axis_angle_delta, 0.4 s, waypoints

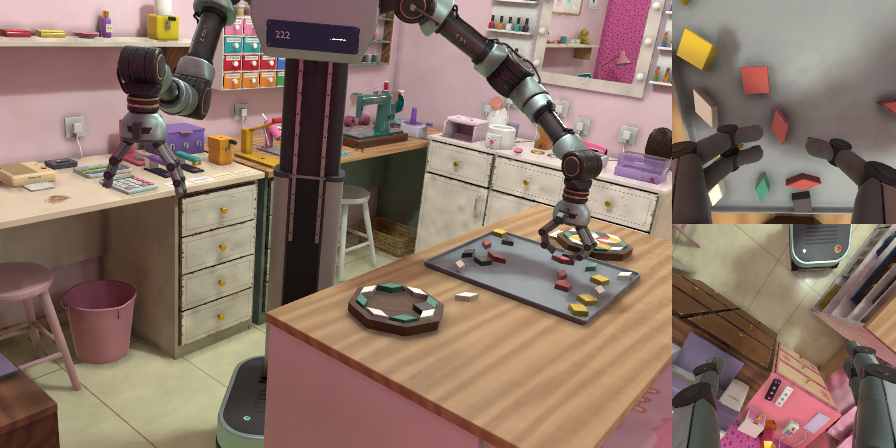R 550 -282 243, 0 0 -100, 0 100 0, 126, tips 0 -75 146, 12 74 147, -12 74 147. L 251 674 63, 0 0 -100, -65 -76 0, 40, tips 0 30 130, 12 -28 131, -12 -28 131. Base. Camera 1781 133 629, -94 -2 -33, -5 100 8

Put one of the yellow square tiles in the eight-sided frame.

right position: 0.2 0.0 -0.1; rotation: 0.23 0.97 0.00 0.2; middle: 0.0 0.0 0.0
left position: 0.2 0.0 0.0; gripper: 4.0; thumb: 0.0 -0.1 0.0; index: 0.0 0.0 0.0; middle: 0.0 0.0 0.0
base: -7.8 8.5 -6.9
